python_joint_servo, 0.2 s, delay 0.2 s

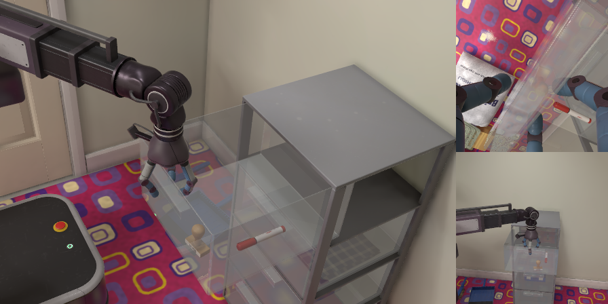R joints 59 71 71 0 -90 -60, 347 -502 186, 0 0 -100, 100 1 0, 47, tips 0 -33 146, 25 19 145, -24 18 145. Torso joints 617. Camera -41 -1296 1031, 43 64 -64, 86 -51 7
arm.servo_j([1.037, 0.071, 0.071, 0.002, -1.566, -1.042])
arm.gripper.move(0.047)
arm.move_thumb(0.000, -0.033, 0.146)
arm.move_index(0.025, 0.019, 0.145)
arm.move_middle(-0.024, 0.018, 0.145)
torso.move(0.617)

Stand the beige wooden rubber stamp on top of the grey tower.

arm.servo_j([1.036, 0.072, 0.072, 0.002, -1.566, -1.042])
arm.gripper.move(0.061)
arm.move_thumb(0.000, -0.037, 0.146)
arm.move_index(0.034, 0.020, 0.147)
arm.move_middle(-0.034, 0.020, 0.147)
